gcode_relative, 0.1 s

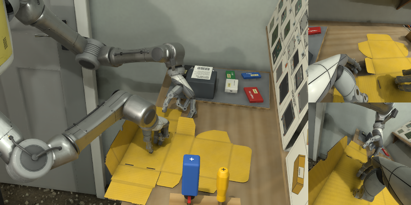R 602 90 19, 0 0 -100, 31 95 0, 35, tips 14 25 134, 26 77 136, 7 77 136, -10 43 71. L 652 263 37, -34 -58 -74, -90 -4 44, 70, tips 12 -8 134, 26 -94 135, 7 -93 135, -11 -43 71. Base. Camera 809 -995 880, -16 83 -53, 98 18 -1

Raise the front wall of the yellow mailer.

T1 G91 G1 X-0.3 Y0.1 Z0.2 A0.0 B0.0 C0.0 S36.8
T2 G91 G1 X-2.2 Y-0.4 Z-0.3 A0.0 B0.0 C0.0 S69.9
